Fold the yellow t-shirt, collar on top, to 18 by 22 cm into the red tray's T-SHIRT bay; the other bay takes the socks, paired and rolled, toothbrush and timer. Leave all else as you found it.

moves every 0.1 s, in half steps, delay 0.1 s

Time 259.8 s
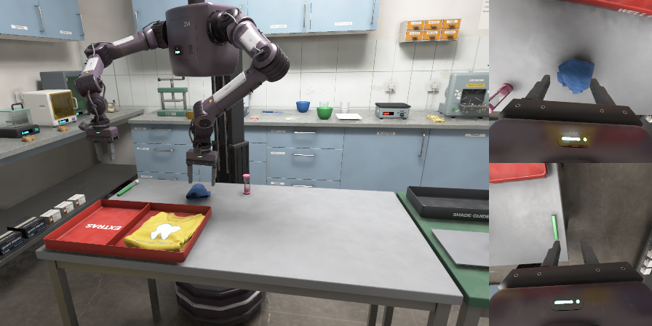C519 R359590541500600500402500519040e340489605 L456611521494600501401494516080e520500495

L488508513499496496500
L490510516498496494530
L490512513499498496500
L493514511499498496500
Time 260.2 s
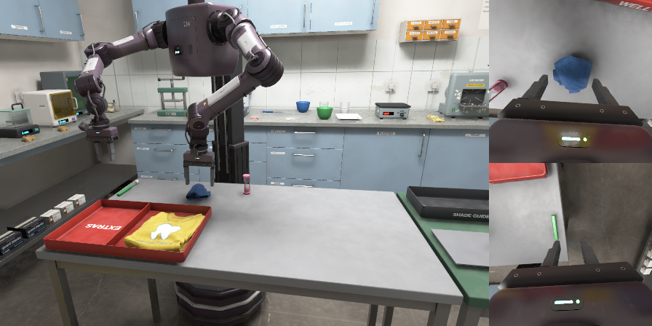C519 R359590540500600500402500519040e340489605 L453613524497600500401497513102e515504495

L497518508500498497500
L500522506500498497500
L500526503
L500528503500498500500
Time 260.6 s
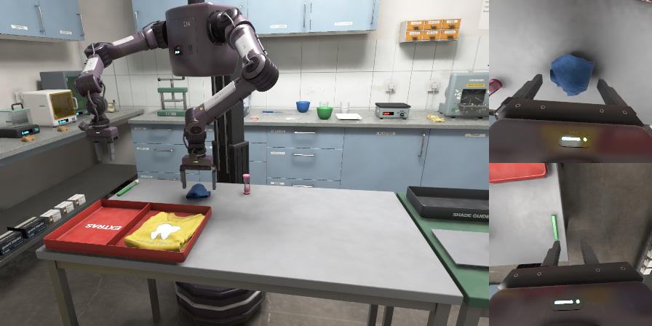C519 R359590541500600500402500519040e340489605 L453618525499600500401499512110e512508496

L500528503500498500500e481512503
L501526504
L498518501
L500512503499498498500
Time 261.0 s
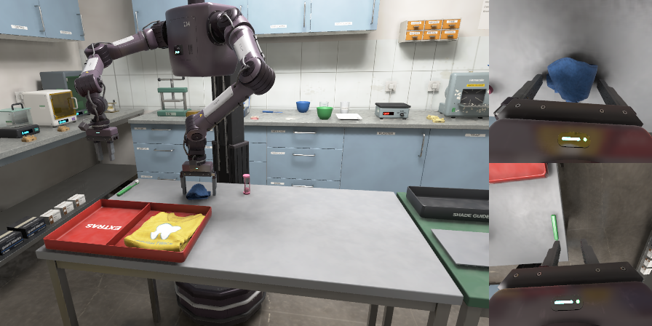C519 R359590541500600500402500519040e340489605 L453624525500600500401499511110e510510497

hold
L501500502500500500500
hold
hold
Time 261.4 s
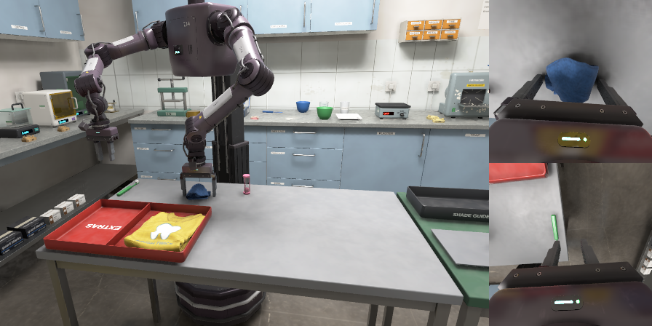C519 R359590541500600500402500519040e340489605 L453625525500600500401500510110e509511497

hold
L501500502500500500496
hold
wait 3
L501500502500500500496
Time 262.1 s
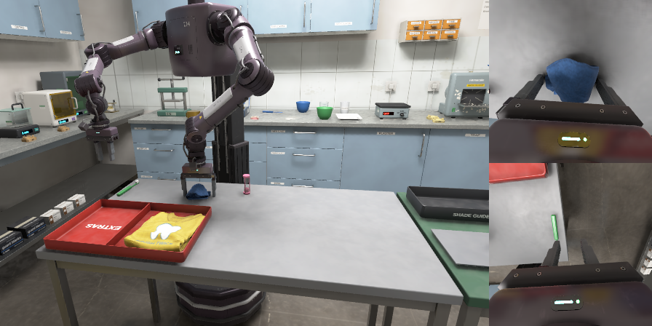C519 R359590541500600500402500519040e340489605 L453625525500600500401500510106e509511497

hold
hold
L500498503500500500496
hold
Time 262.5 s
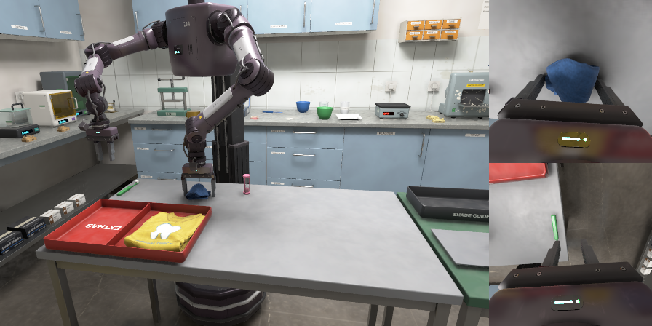C519 R359590541500600500402500519040e340489605 L453625525500600501401500510098e509511497

L500498503500500500496
L501500502
L501500502498500501496
hold
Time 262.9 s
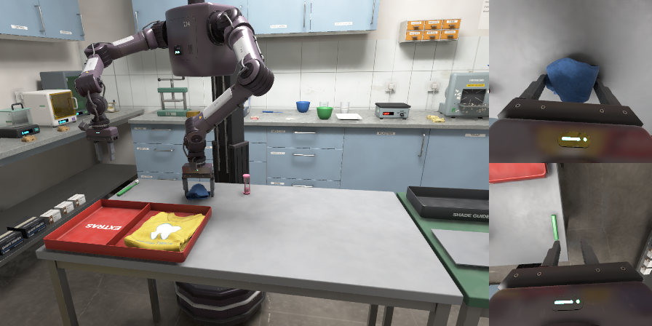C519 R359590541500600500402500519040e340489605 L453625525500600501401500510090e509511497

L501498502500500500496
hold
L500498500500500500496
hold
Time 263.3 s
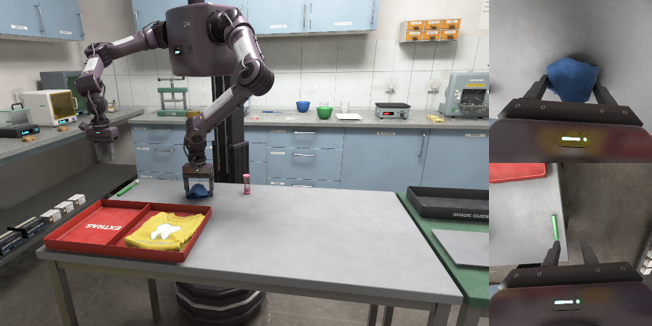C519 R359590541500600500402500519040e340489605 L453625525500600500401500510082e509511497

hold
L501500502500500500496
hold
L500500503500500500496
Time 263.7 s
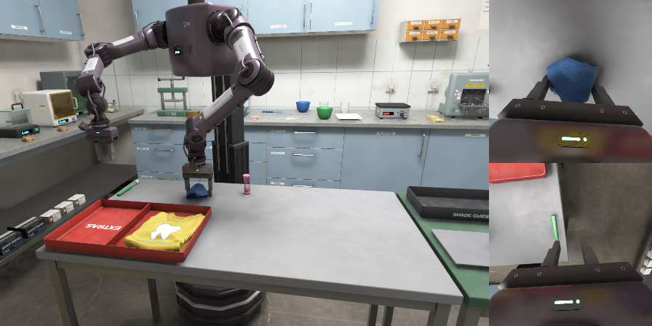C519 R359590541500600500402500519040e340489605 L453625525500600501401500510078e509511497

hold
L501498502500500500496
hold
hold
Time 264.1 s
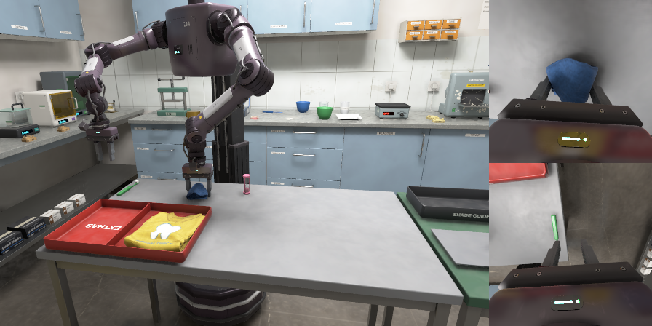C519 R359590541500600500402500519040e340489605 L453625525500600501401500510070e509511497

hold
L501500502499500498496
hold
L500498503500500500496
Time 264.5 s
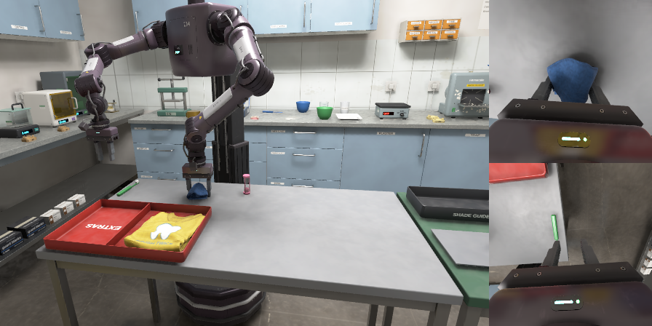C519 R359590541500600500402500519040e340489605 L453625525501600500401500510066e509511497

hold
L501500502498500501497
L501500502
hold
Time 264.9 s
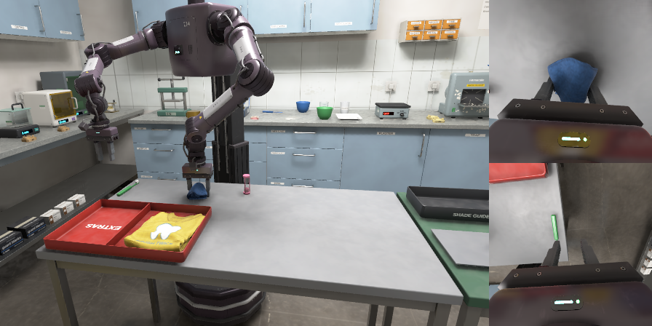C519 R359590541500600500402500519040e340489605 L453625525500600500401500510059e509511497

hold
L501498502500500500496
hold
L500500500500500500496
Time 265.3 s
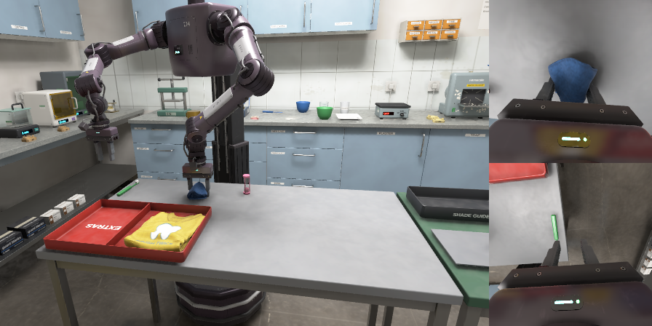C519 R359590541500600500402500519040e340489605 L453625525500600500401500510055e509511497

hold
L500498503500500500497
hold
hold
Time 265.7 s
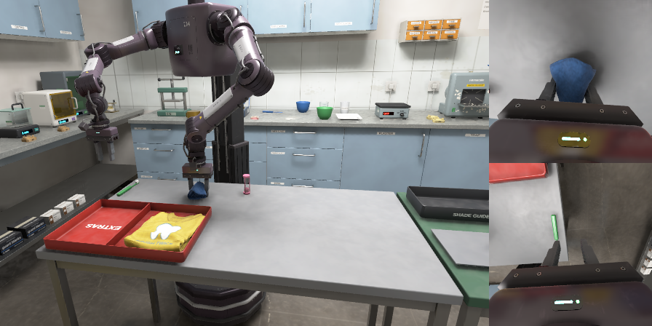C519 R359590541500600500402500519040e340489605 L453625525500600500401500510048e509511497

L501500502
L501500502500500500496
hold
L501500502500500500496
hold
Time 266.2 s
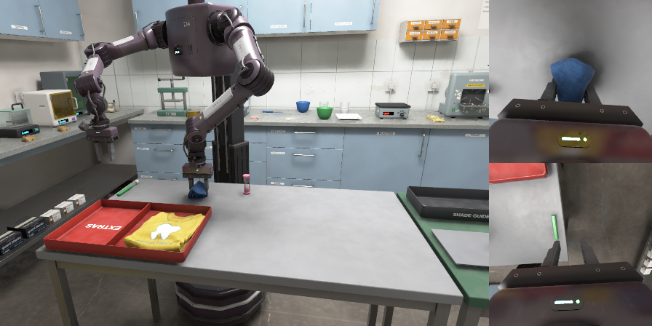C519 R359590541500600500402500519040e340489605 L453625525500600500401500510041e509511497

hold
hold
L501498502500500500496
hold
L501498502500500500497
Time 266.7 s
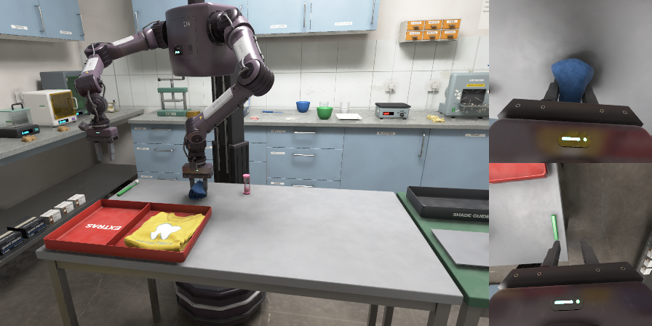C519 R359590541500600500402500519040e340489605 L453625525500600500401500510037e509511497

hold
L498500501
hold
hold
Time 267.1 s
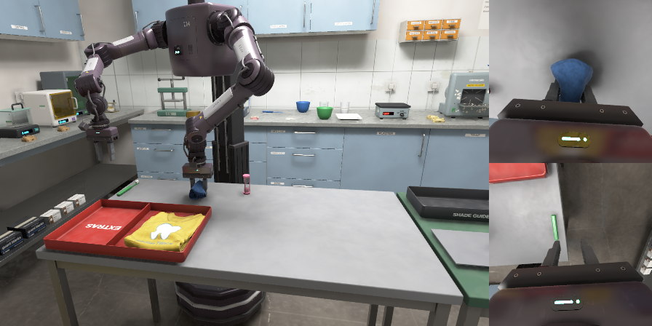C519 R359590541500600500402500519040e340489605 L453625525500600500401500510034e509511497

hold
L501498502500500500503
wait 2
L501500502500500500496
hold
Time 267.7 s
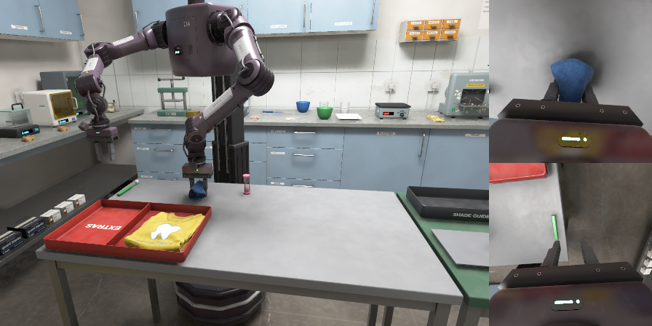C519 R359590541500600500402500519040e340489605 L453625525500600501401500510037e509511497

hold
hold
hold
L500500503498500501496
hold
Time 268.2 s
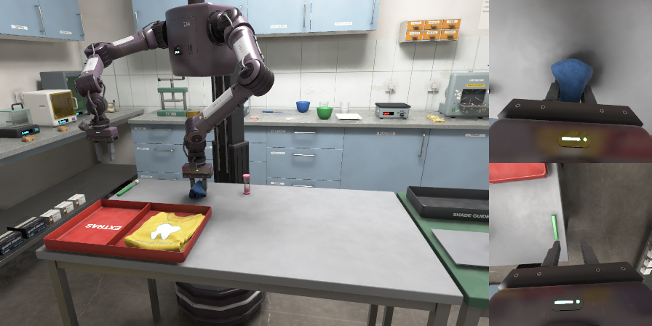C519 R359590541500600500402500519040e340489605 L453625525500600501401500510030e509511497

L501498502500500500497
hold
L501500502
L501500502500500500496
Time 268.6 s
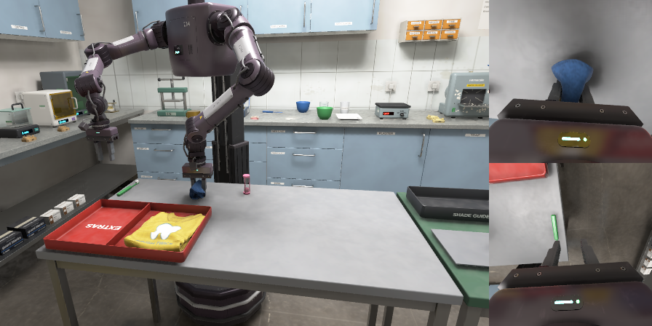C519 R359590541500600500402500519040e340489605 L453625525500600500401500510027e510511497

hold
L501500502500500500496
hold
L501500502500500500496
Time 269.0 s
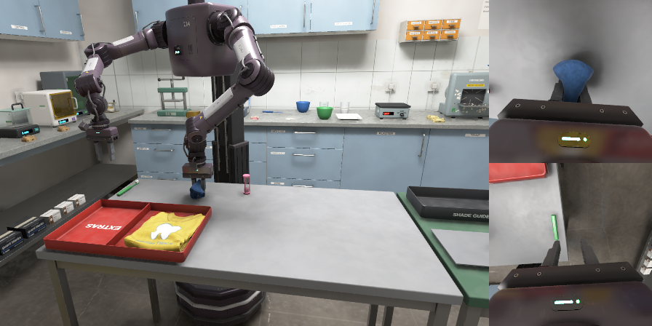C519 R359590541500600500402500519040e340489605 L453625525500600501401500510021e510511497

hold
L500500503500500500496
hold
hold
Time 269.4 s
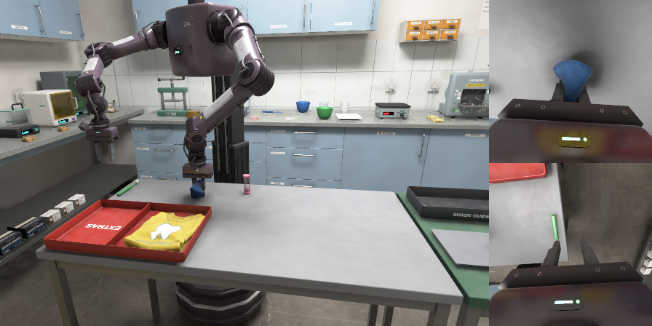C519 R359590541500600500402500519040e340489605 L453625525500600501401500510018e509511497

hold
L501500502500500500496
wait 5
L500492500498500501500
L498486501
L497480500500500503500
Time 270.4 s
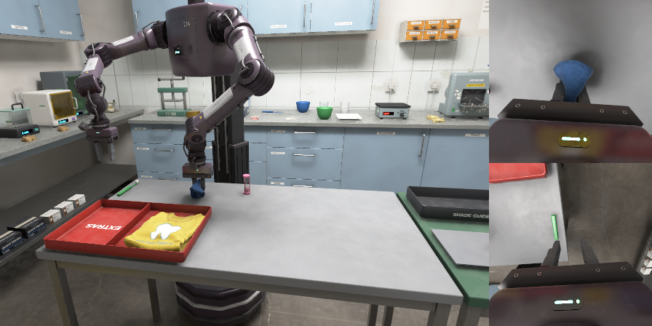C519 R359590541500600500402500519040e340489605 L453624525500600500401500510017e510510497

L494476500500500506500
L493474498501500507500
L492474499501500507500
L487476498501500507506
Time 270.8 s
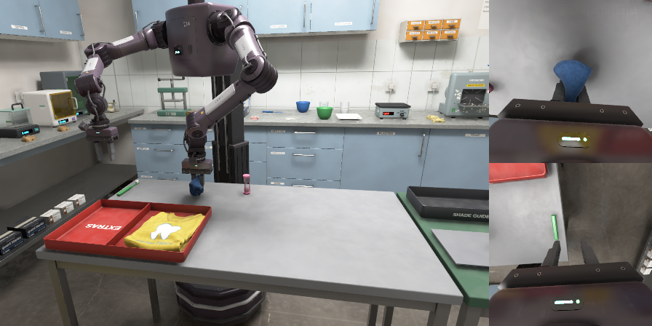C519 R359590541500600500402500519040e340489605 L451619524496600501401496510017e513507496

L481478493501502507500
L472476489502502509500e497486490
L466474485501502510500
L462474483501502510500
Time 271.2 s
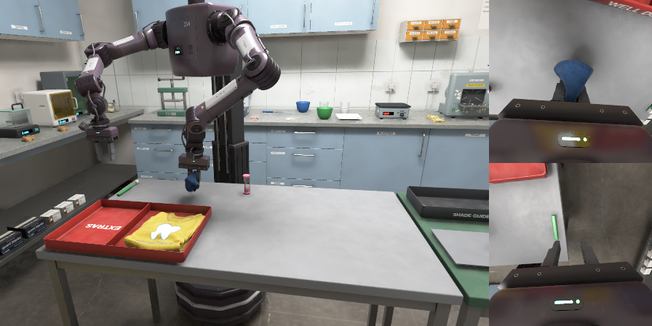C519 R359590541500600500402500519040e340489605 L446614522490599502401489511017e514504494

L459476483502502512500
L460478484502502512500
L467482486501502510500
L475486490500502506500
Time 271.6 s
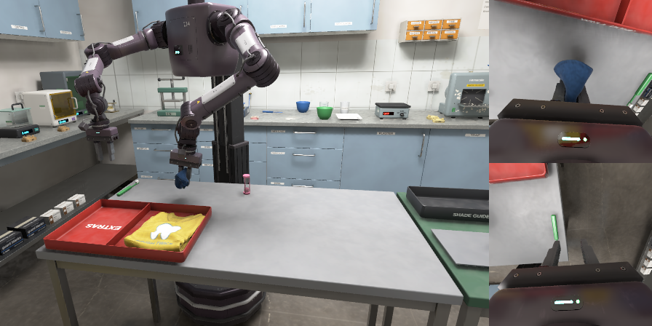C519 R359590540500600500402500519040e340489605 L437609518482598503403482513016e513503493

L482490494500502503500
hold
L498498501500500503500
hold
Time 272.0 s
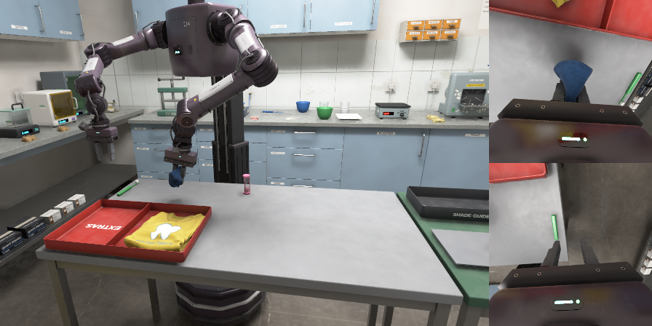C519 R359590540500600500402500519040e340489605 L434607517480598503403479514016e512503493

hold
hold
hold
R500498503
Re499498496 Le493502495
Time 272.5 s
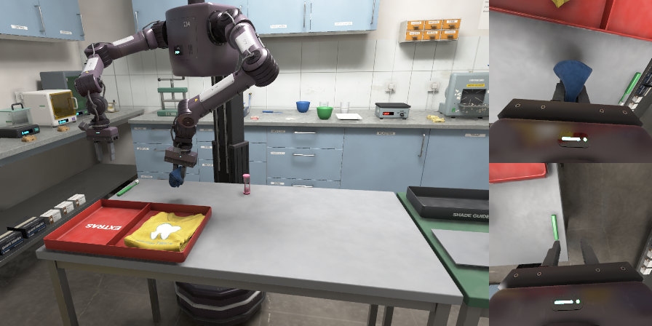C519 R359590541500600500402500519040e340489605 L434607517479598503403479514016e513503493

Re497502497 L501498502e495508494
Re497510500 Le500514494
R501496502e496516501 Le502518496
Re496518501 L500496503500500500500e502520496
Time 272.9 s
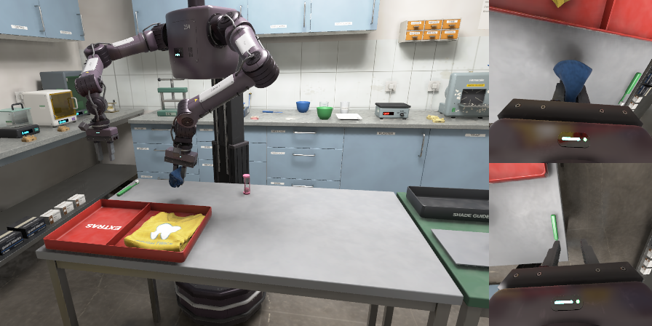C519 R359590541500600500402500519040e339491605 L434607517479598503403479514016e513505492

Re496520501 Le502522496
Re496522501 Le503524495
Re496522501 Le503526495
Re496522501 Le500526494
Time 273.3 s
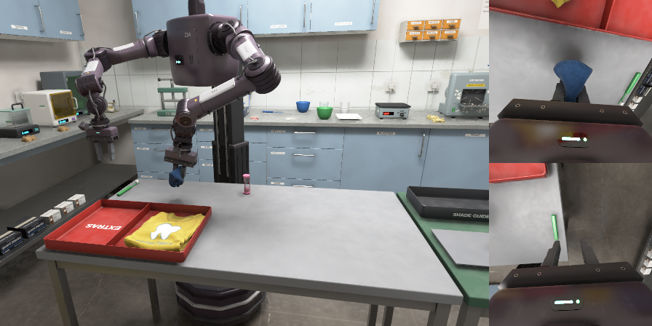C519 R359590541500600500402500519040e338496607 L434607517479598503403479514016e515510491

Re497522500 Le500526494
Re497520500 Le499526496
Re497518500 L501500502e499522496
Re499518498 Le500520497
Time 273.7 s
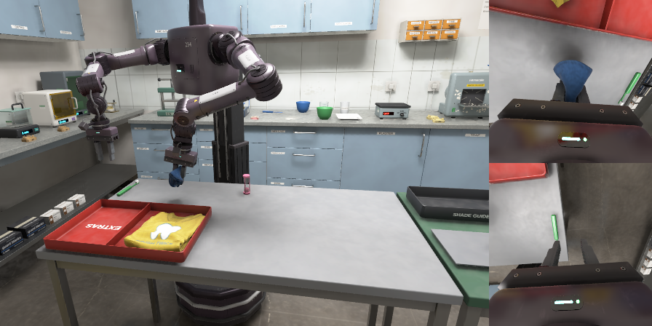C519 R359590541500600500402500519040e337500607 L434607517479598503403479514016e516515490

R501500502 Le503524503
Le504526507
L500500503
hold
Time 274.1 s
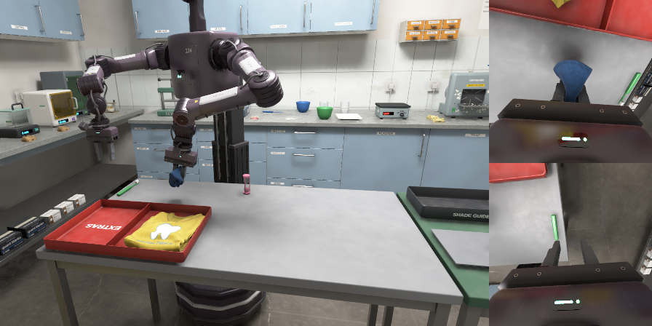C519 R359590541500600500402500519040e337502608 L434607516479598503403479514016e517520491

hold
hold
hold
L488500495
L471498488
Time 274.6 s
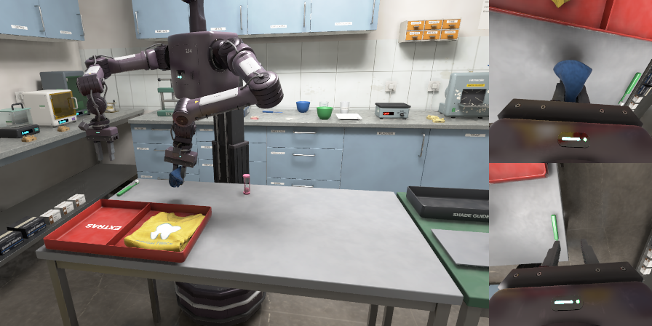C519 R359590541500600500402500519040e337502608 L434607516479598503403479514016e516520491

R500500503 L459498480500502503500
L452498475
L445498473500502503500
L441498471
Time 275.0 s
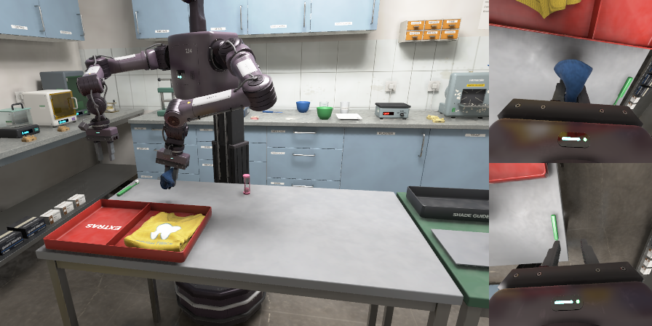C519 R359590541500600500402500519040e337502608 L424607511478598504404478514016e508522489

L437496467500502503500
L435496466500502503500
L433498465500502503500
L432498463500502503500
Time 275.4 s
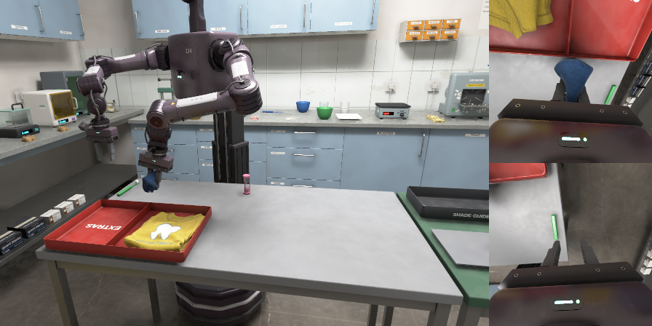C519 R359590541500600500402500519040e337502608 L410607503477597504404476516016e496525488

L435498464500502503500
L436496465498502504500
L439496468e440492501
L443496470
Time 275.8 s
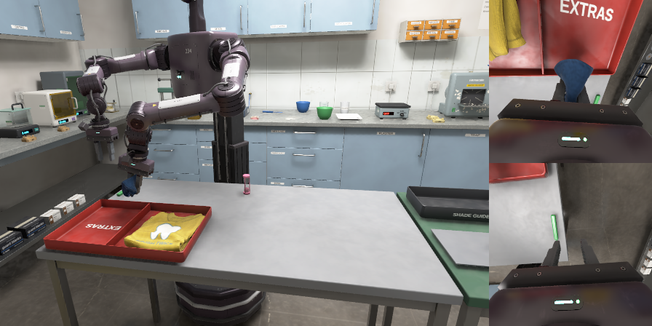C519 R359590541500600500402500519040e336502608 L395607495475597505405475517016e483524489

L451498473498502501500
L458498475
L462500477
L463504479
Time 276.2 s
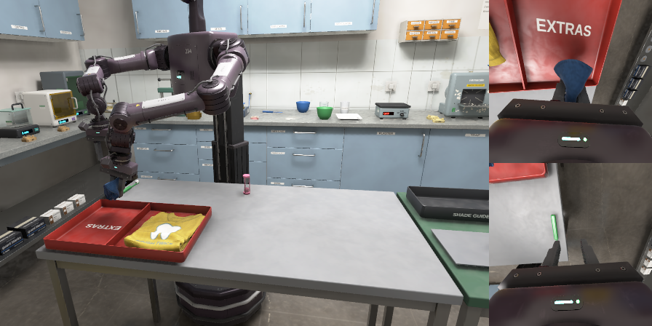C519 R359590541500600500402500519040e336502608 L384607489475597504405474518016e473523490

L466506479
L468510478
L470512481
L474510485
